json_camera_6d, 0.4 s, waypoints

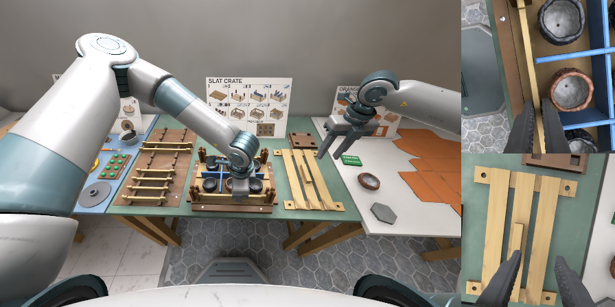R 369 7 582, 0 66 75, 100 2 -2, 50. L 29 159 572, 1 66 75, 3 -75 66, 13. Base. Head 0 49. Camera 582, 0 -66 -75
{"right": {"position": [0.369, 0.007, 0.582], "rotation": [0.030, -0.754, 0.656, 1.000, 0.021, -0.022], "gripper": 0.050}, "left": {"position": [0.029, 0.159, 0.572], "rotation": [-1.000, -0.019, 0.023, 0.029, -0.753, 0.658], "gripper": 0.013}, "base": [0.000, 0.000, 0.000], "head": [0.000, 0.850]}

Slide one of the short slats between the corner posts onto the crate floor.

{"right": {"position": [0.369, 0.007, 0.581], "rotation": [0.030, -0.754, 0.656, 1.000, 0.021, -0.022], "gripper": 0.050}, "left": {"position": [0.005, 0.108, 0.513], "rotation": [-1.000, -0.018, 0.023, 0.029, -0.753, 0.658], "gripper": 0.013}, "base": [0.000, 0.000, 0.000], "head": [-0.001, 0.850]}
